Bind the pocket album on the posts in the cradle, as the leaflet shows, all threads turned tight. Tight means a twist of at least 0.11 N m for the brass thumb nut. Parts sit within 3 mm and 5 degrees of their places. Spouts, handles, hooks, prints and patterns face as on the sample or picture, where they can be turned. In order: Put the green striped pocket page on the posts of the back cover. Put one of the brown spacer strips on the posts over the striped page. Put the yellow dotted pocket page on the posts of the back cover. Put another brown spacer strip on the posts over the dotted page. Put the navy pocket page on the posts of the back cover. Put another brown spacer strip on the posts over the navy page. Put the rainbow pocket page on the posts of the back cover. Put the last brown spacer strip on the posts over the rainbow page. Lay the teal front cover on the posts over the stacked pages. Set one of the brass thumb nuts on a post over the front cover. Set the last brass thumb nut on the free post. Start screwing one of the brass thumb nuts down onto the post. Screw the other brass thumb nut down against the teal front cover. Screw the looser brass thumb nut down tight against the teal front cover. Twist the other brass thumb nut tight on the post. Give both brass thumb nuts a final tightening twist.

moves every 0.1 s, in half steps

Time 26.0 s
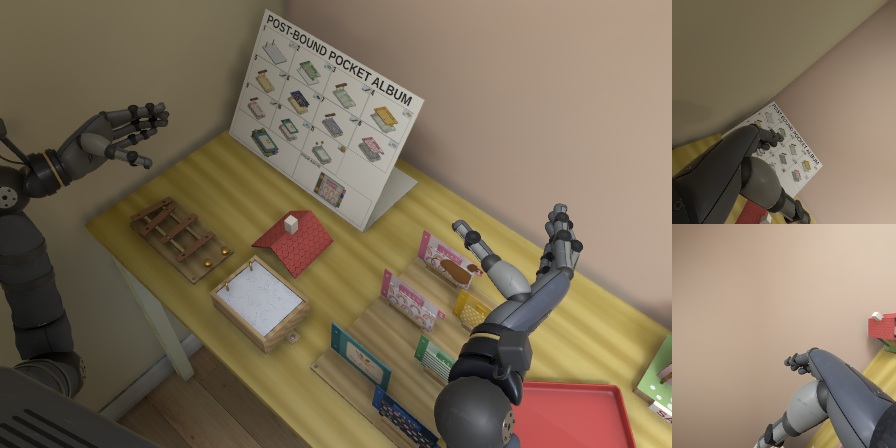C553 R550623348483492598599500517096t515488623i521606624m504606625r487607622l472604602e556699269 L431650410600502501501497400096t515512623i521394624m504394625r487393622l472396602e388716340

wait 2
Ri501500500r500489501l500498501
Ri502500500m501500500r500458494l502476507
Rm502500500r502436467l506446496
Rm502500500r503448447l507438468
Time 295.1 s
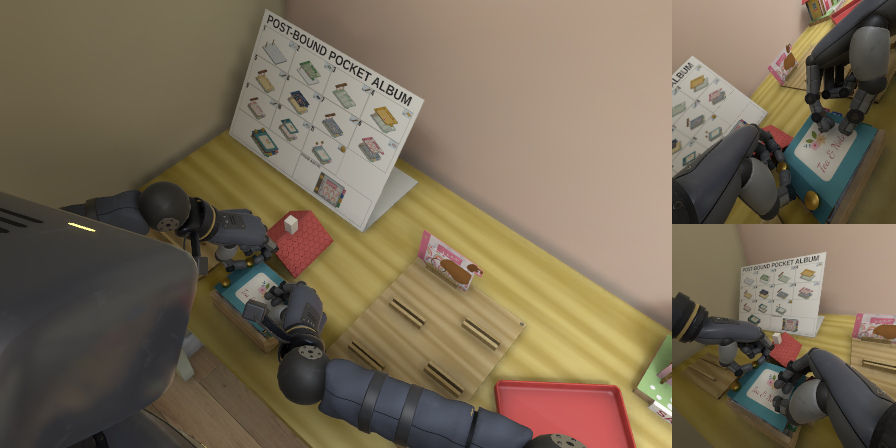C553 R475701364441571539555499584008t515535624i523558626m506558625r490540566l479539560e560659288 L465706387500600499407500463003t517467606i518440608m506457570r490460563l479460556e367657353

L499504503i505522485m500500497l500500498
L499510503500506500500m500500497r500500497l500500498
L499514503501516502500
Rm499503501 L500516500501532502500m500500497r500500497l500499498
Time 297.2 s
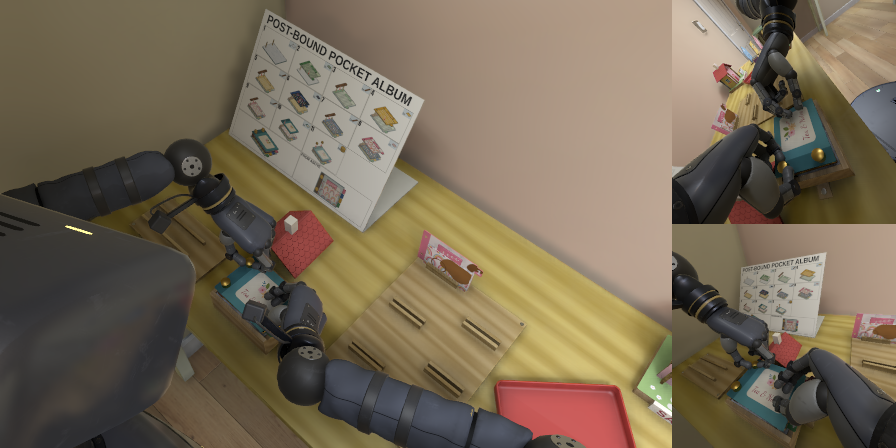C553 R475701364442571540555499583008t515535624i523558626m506559625r490540566l479539560e560659288 L465706387500600500413500549003t524466605i518440608m506455563r490457556l478458551e377653365

L500502500t500502500i500499500
L500500500t500503500i500497500
L498498501t499505500i499496500
Lt498507502i499493500m500501503r500501502l500501501
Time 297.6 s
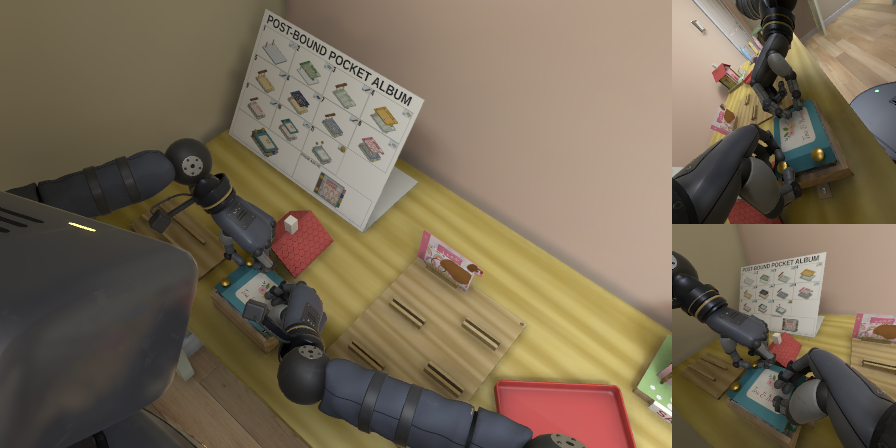C553 R475701364441571539555499584008t515535624i523558626m506558625r490540566l479539560e560659288 L465706387499600500413500550006t525468605i518439608m506455563r490457556l478458551e377652365

Lt495504501i499495500m500501506r500503503l500502505
Lt495502501r500502506l500501504
Rm499502502 Lt495500500m500500506r500501504l500501503
Lm500500506l501501504
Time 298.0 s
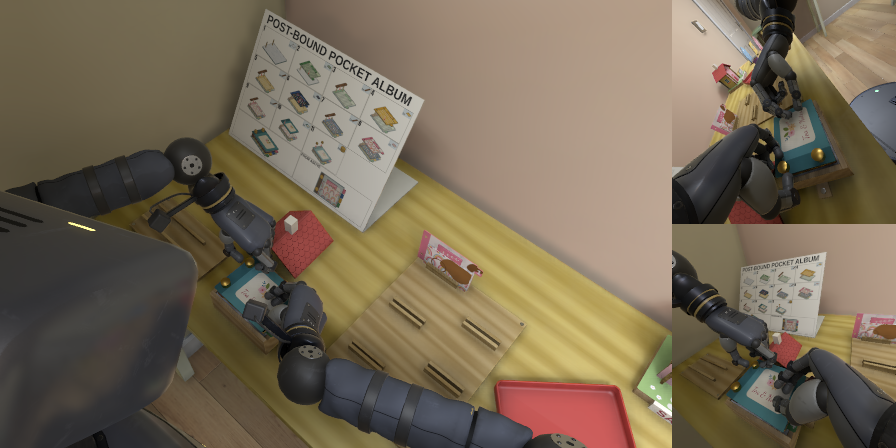C553 R475701364441571539555499584008t515535624i523558626m506558625r490540566l479539560e560659288 L465706387499600500413500550013t519472606i517433608m506456569r490460561l478460555e377652365

L502502499500496500500t498501500m500501505r500499504l501501504
Rm500503502 L500502500500468500500l501500504
L498500501500436500500l500500502
L498500501500422500500r500500502
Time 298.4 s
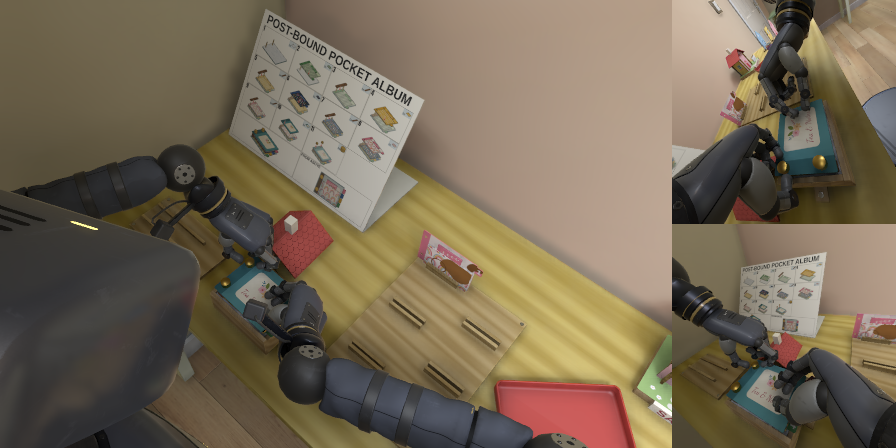C553 R475700364441571539555499584008t515535624i523558626m506558625r490540566l479539560e560659288 L465706387499600500404499528013t517473606i517433608m506457574r490459565l479461559e372652362

L498500501500420500500r500501501
Rm500503501 L500500500500420500500e473516465
L501500502499424498500
L501500502499452498500
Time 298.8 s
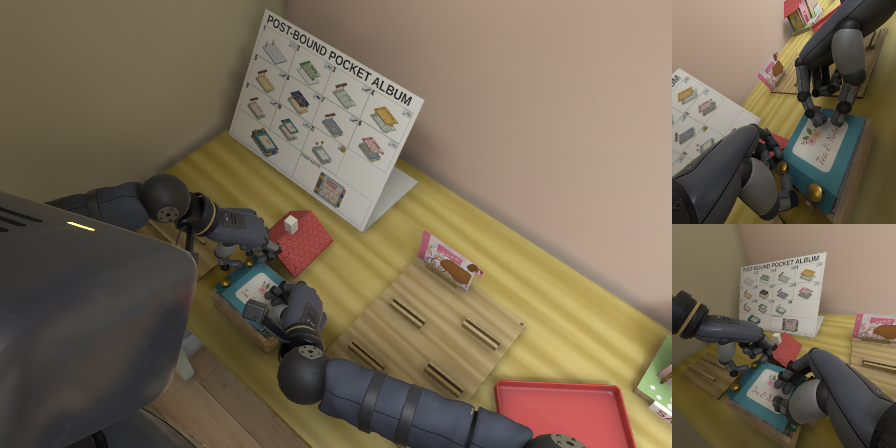C553 R475700364441571539555499584008t515535624i523558626m506558625r490540566l479539560e560659288 L465706386499600499403499477013t517473606i517433608m506457574r490460566l478461559e366655355

L501500502500482500500
hold
hold
L500504500t500496500i500505500
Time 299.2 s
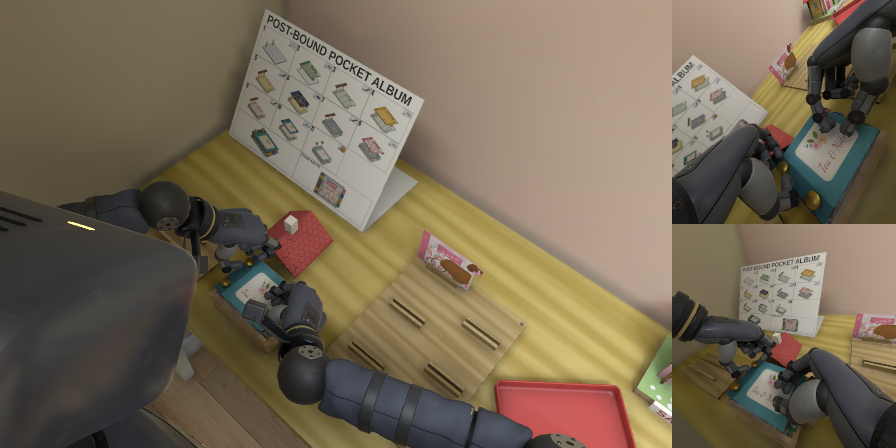C553 R475701364441571539555499584008t515535624i523558626m506558625r490540566l479539560e560659288 L465706387500600499407500463013t517473606i517433608m506457574r490460566l478461559e366656354

L499506498503500501500t500495500i501505500
Li501506499
L500506500500502500500i501505500
L500510500500508500500i500505500
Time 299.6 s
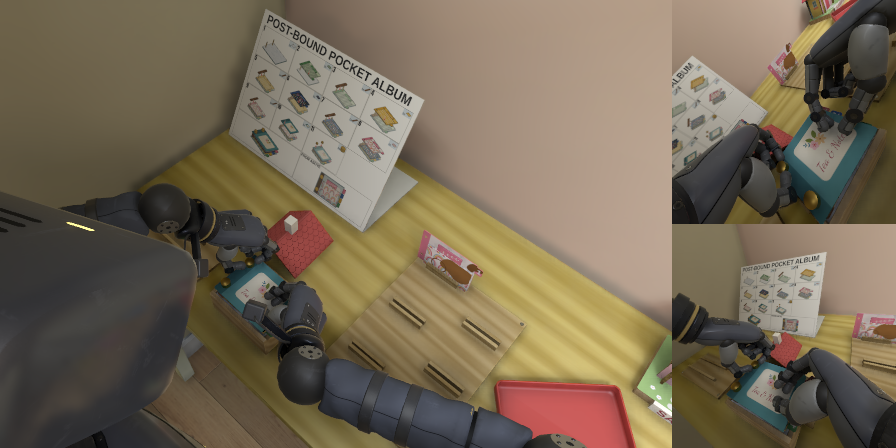C553 R475701364441571539555499584008t515535624i523558626m506558625r490540566l479539560e560659288 L465706386500600500407500463006t517469606i518438608m506457574r490460566l478461559e366656354

Rm499503502 L500514500501518502500t500503500
L498514501499538503500t500498499i500503499
L497514499499554503500t501489495i502509495m500500498r500500498l501499498
Rm500502502 L497514499498562501500t502480490i503516490m500500497r500500497
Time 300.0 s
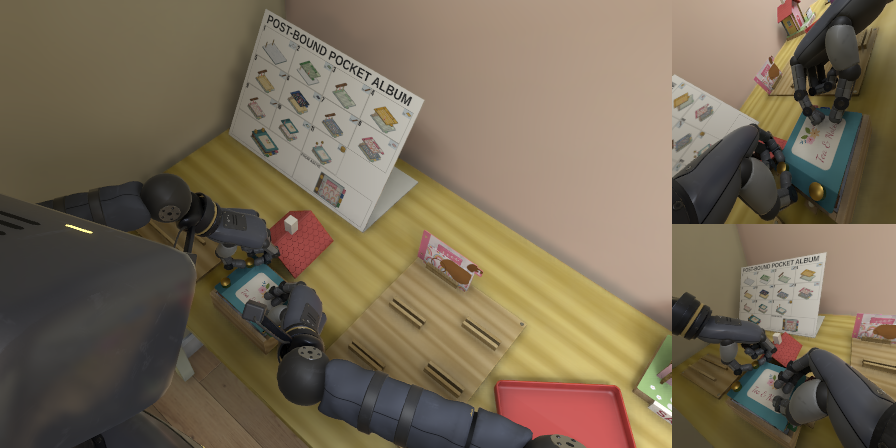C553 R475700364441571539555499584008t515535624i523558626m506559625r490540566l479539560e560659288 L465706387500600501401500487004t518468605i518441606m506457573r490460565l479461559e367653358

L497512499498564501500t502479489i504518489m500500497l501499497
L499512498499566503500t500479488i504520488m500500497r500500497
L499514496499566503500m500500497r500500497l500500498
L499514496498566501500t497479488m500500497l500500498
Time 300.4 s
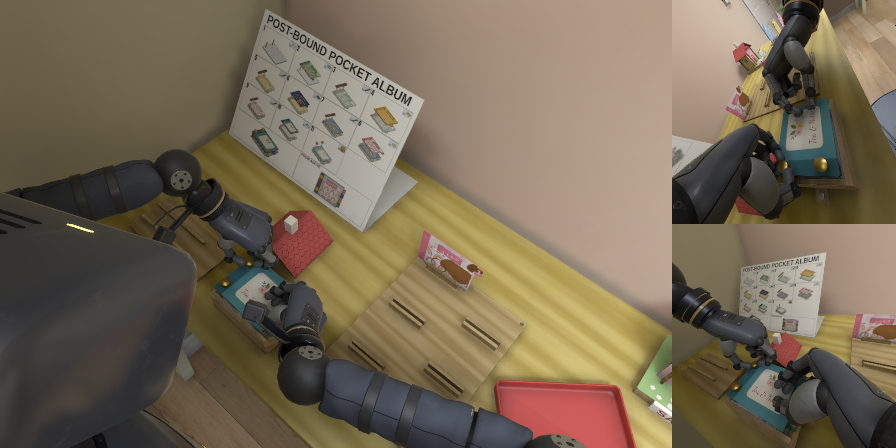C553 R475700364441571540555499584008t515535624i523558626m506558626r490540566l479539560e560659288 L465706387500600501404500528003t523467606i518441607m506457570r490460562l479460556e373651363

L499514496498562501500m500500497r500500497l500500498
L497514497499540503500
L497514499t496484492i503516491m500500498l500500499
Rm500503501 Lt498495497i501506497m500500501r500500501
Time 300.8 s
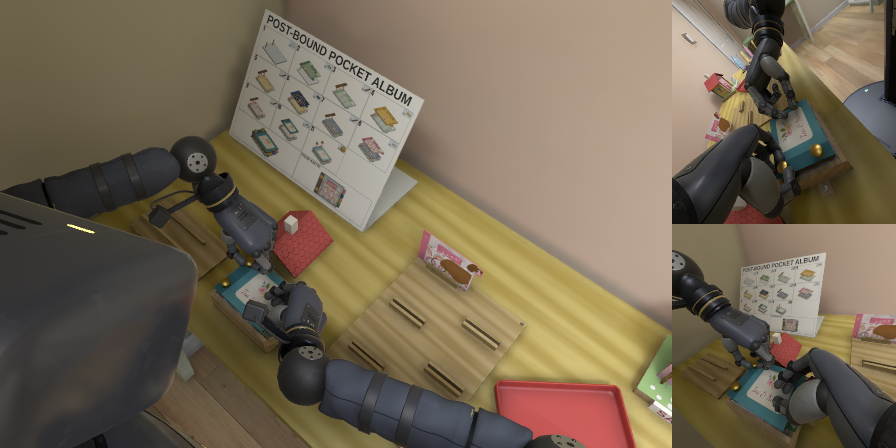C553 R475700364441571540555499584008t515535624i523558626m506558626r490540566l479539560e560659288 L465706387500600501419500559002t524466606i518441607m506457566r490460559l479460554e379652366

L497512499t500501500i500499500l500500501
L498508501t500503500i499498500
L498504501t500504502i499496501
L498500501t499506501i499495501
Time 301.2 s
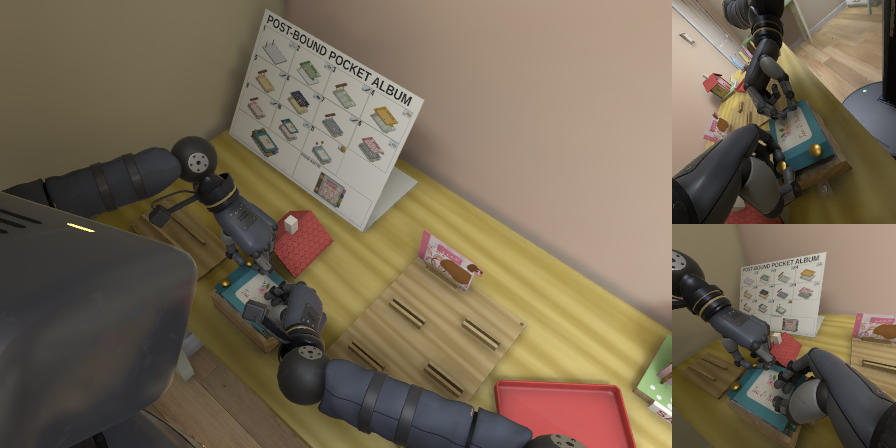C553 R475701364441571539555499584008t515535624i523558626m506559625r490540566l479539560e560659288 L465706386500600500419500559004t524468605i518440606m506457568r490460560l478460555e379652366

L498498501500504500500t497507502i499492501m500500502r500500502l500500502
L501496502500526500500t495507502i499493501m500500505r500499503
L503496501500550500500t494502500m500500505r500500504
L503498501500564500500t496499499i500499500m500500504r500500502l500500502
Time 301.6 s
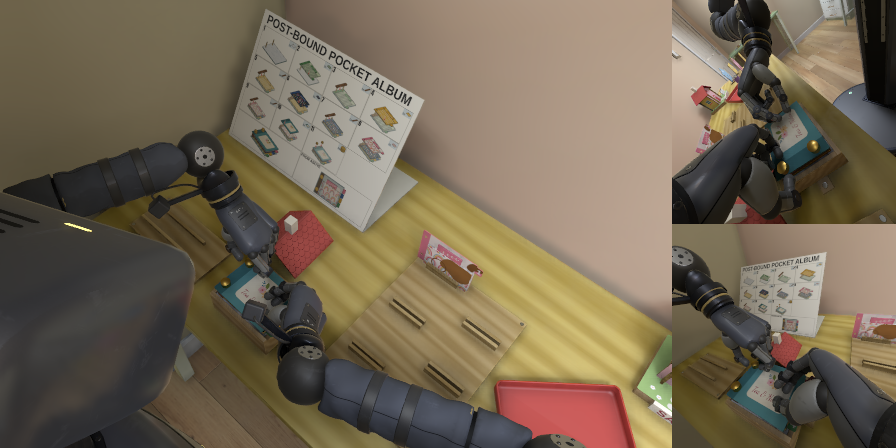C553 R475701364442571539555499583008t515535624i523558626m506559625r490540566l479539560e560659288 L465706386500600500428500569015t521475607i517432607m506457571r491459563l478460556e384651368

L502500499500568500500t498498499i500501500r499500502
L500500500500562500500r500500502
L500500500500550500500m500500501r500500502l500500501
L501500502500528500500
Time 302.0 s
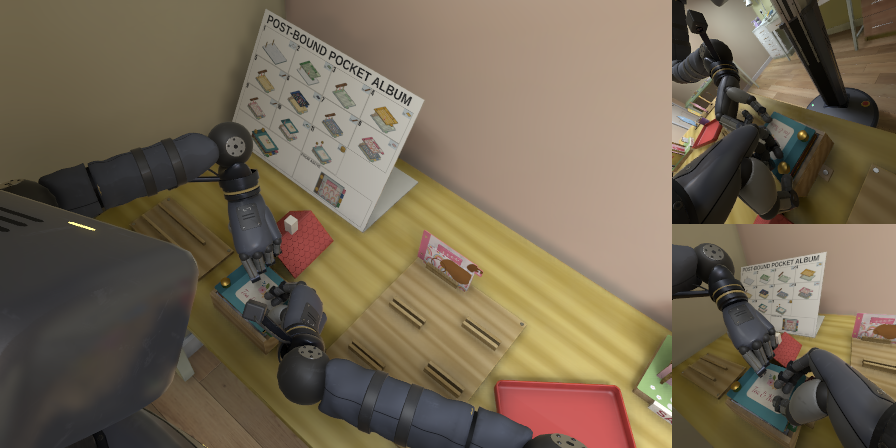C553 R475701364441571539555499584008t515535624i523558626m506558625r490540566l479539560e560659288 L465706386501600500471500596013t518473606i517433608m506457574r490460566l478460558e395650372

hold
Ll501501501
hold
L500502500500496500500
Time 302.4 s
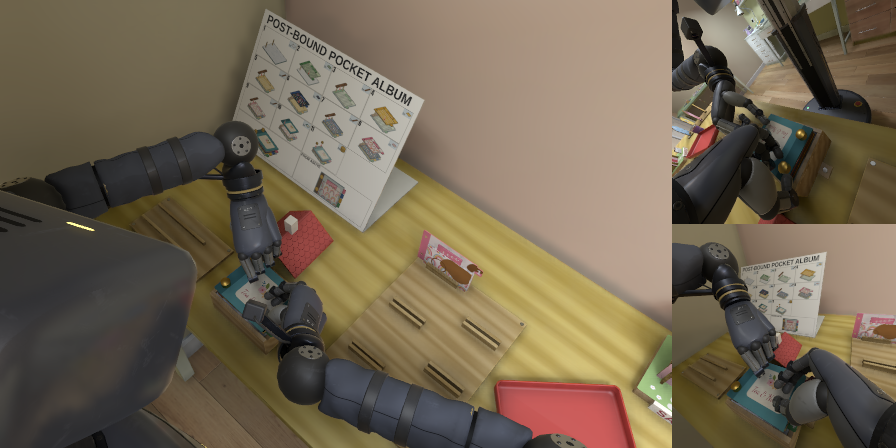C553 R475701364441571539555499584008t515535624i523558626m506558625r490540566l479539560e560659288 L465706386501600501474500597013t518473606i517433608m506457574r490460566l479461559e396650373

Rm499502502 L501502502500472500500
L501502504500446500500
L499502503500422500500
L499502503500404500500
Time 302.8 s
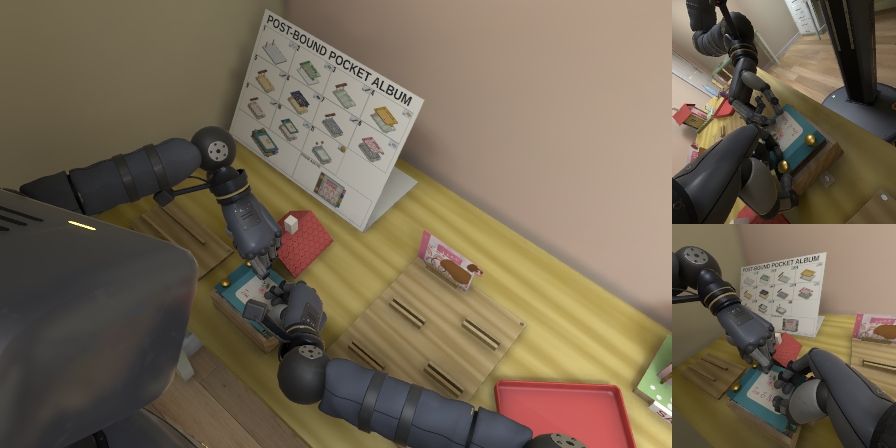C553 R475700364441571539555499584008t515535624i523558626m506558625r490540566l479539560e560659288 L465706387500600501435499576013t518473606i517433607m506457574r490460566l479461560e387652369

Rm500503502 L497500503500396500500e412498464
L498500501500394500500
L498500501502396499500e431506455
L500500500501400497500e454538438
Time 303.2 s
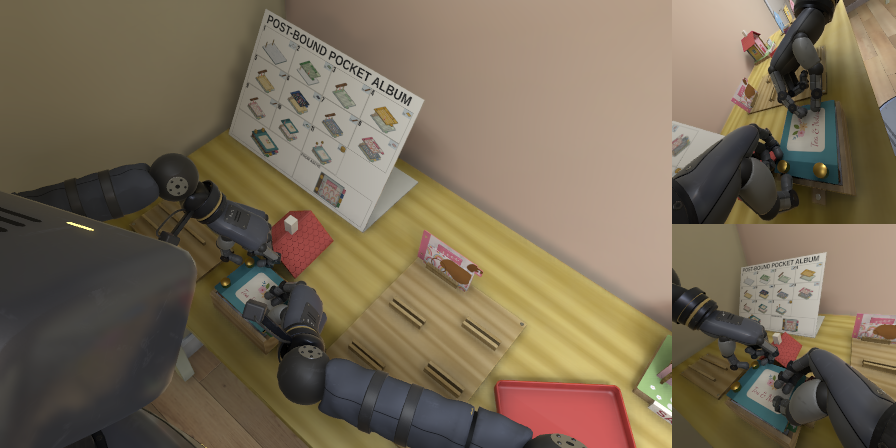C553 R475700364441571539555499584008t515535624i523558626m506558625r490540566l479539560e560659288 L465706387499600501400499508013t518473606i517433608m506457574r490460566l479461560e371652361

L500500500499410498500e476548439
L498502501500424500500t500498500i500502500
Rm500503502 L501504502502454499500t500497499i501503499m500500499r500500499
Lt500498500i500502500m500499500r499500500
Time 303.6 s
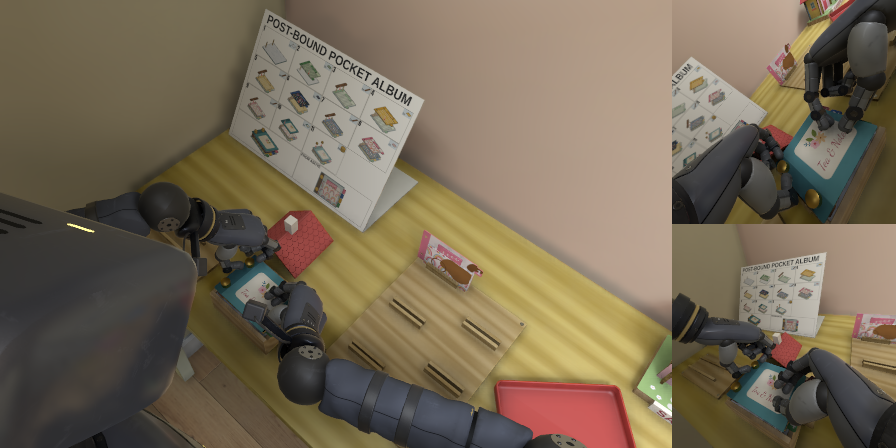C553 R475700364441571539555499584008t515535624i523558626m506558625r490540566l479539560e560659288 L465706387500600501407500463010t518471606i518435607m506457574r490460566l479461559e367660351

Lt500496499i501504499m500500499r500500499l500500499
Lt500492497i501507497m500500497r500500497l500500497
Rm500504502 L498502501498500501500t500501500i500500501m500500501r500500501l500500501
Lt500503501r500500501l500500501
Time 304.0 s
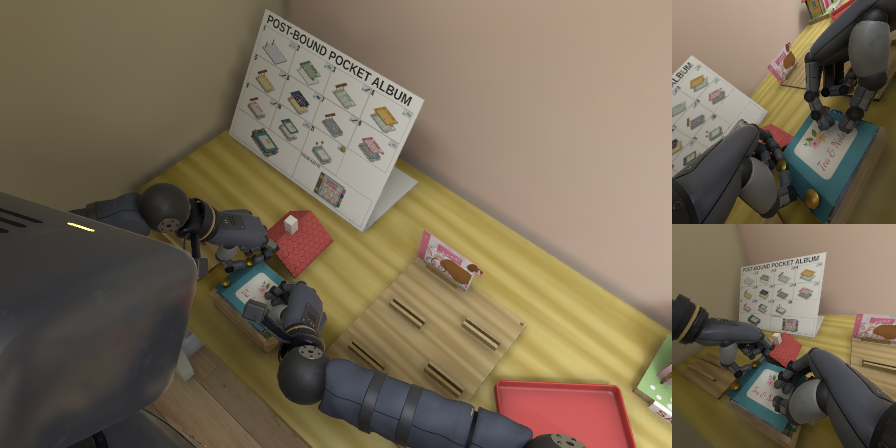C553 R475700364441571539555499584008t515535624i523558626m506558625r490540566l479539560e560659288 L465706387500600500407500463006t518468605i518438607m507457573r490460565l479461559e367660351

Lt500504502i499496502
Lt500499501i500502501
Lt500496500i500504500
Lt500495500
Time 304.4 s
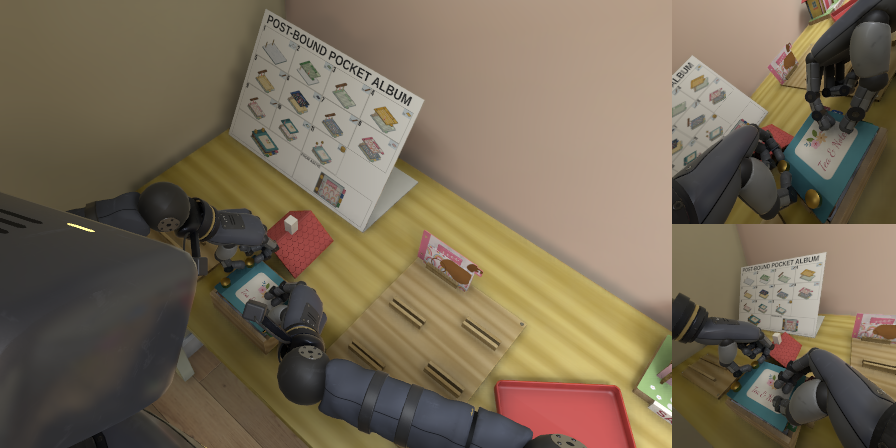C553 R475700364441571539555499584008t515535624i523558626m506558625r490540566l479539560e560659288 L465706387500600500407500463005t518468606i518439608m507457574r490460566l479461559e367660351

Lt500496500i500502500
Lt500500499
L500504500t501497498i501505498m500500498r500500498l500500499
Lt501493496i502508496m500500497r500500497l501500497
Lt501492496i502509496m500500497
Lt500491496m500500497r500500497l501499497
Li501509496m500500497r500500497l501499497
